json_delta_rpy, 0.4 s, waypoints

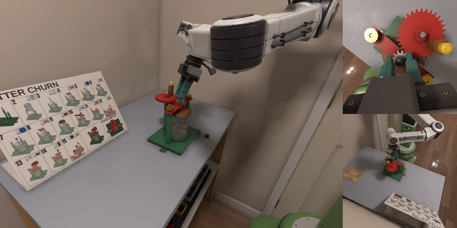R 672 129 219, 20 26 -94, 78 -63 -1, 26. Base. Camera 359 724 472, 45 -76 -46, -84 -53 6

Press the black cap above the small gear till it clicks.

{"arm": {"position": {"x": -0.7, "y": -0.4, "z": 6.4}, "rotation": {"roll": -7.5, "pitch": 6.0, "yaw": -0.4}}, "base": {"forward": 0.0, "left": -0.1, "turn_left": 0.0}}
